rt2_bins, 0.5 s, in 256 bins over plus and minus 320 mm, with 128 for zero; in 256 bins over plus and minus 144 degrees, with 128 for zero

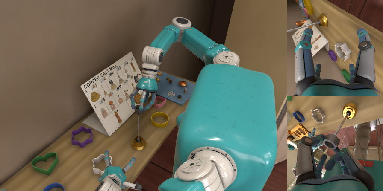R 319 -75 1045, -3 51 -86, -99 -12 -4, 31, tips 0 -41 123, -17 0 79, 0 4 122, -43 0 123. L 339 144 910, 28 -77 -58, -66 28 -70, 126, tips 0 73 123, 73 0 123, 0 -73 123, -73 0 123. Base. Camera 56 627 1697, 28 -74 -62, -93 -36 1

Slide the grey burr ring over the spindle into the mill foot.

0 129 128 104 128 127 128 221 128 128 128 128 128 128 128 128 128 128 128 128 128 128 128 128 128 128 0 128 128 128 128 128 128 128 128 128 128 128 128 128 128 128
